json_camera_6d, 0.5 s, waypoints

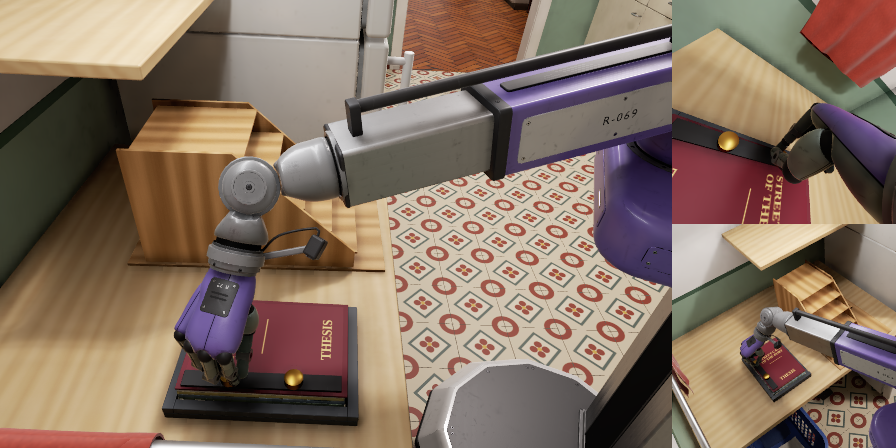R -125 183 586, -4 79 62, -30 58 -76, 0, tips 22 41 118, 18 53 120, 7 33 76, -8 29 68, -17 31 60. Base. Camera 576, 4 -79 -62
{"arm": {"position": [-0.125, 0.183, 0.586], "rotation": [0.952, 0.215, -0.217, -0.303, 0.578, -0.758], "gripper": 0.000, "thumb": [0.022, 0.041, 0.118], "index": [0.018, 0.053, 0.120], "middle": [0.007, 0.033, 0.076], "ring": [-0.008, 0.029, 0.068], "little": [-0.017, 0.031, 0.060]}, "base": [0.000, 0.000, 0.000]}

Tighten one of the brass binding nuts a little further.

{"arm": {"position": [-0.132, 0.181, 0.588], "rotation": [0.952, 0.221, -0.213, -0.304, 0.576, -0.758], "gripper": 0.015, "thumb": [0.015, 0.025, 0.122], "index": [0.015, 0.070, 0.123], "middle": [0.006, 0.037, 0.087], "ring": [-0.009, 0.031, 0.077], "little": [-0.018, 0.032, 0.071]}, "base": [0.000, 0.000, 0.000]}
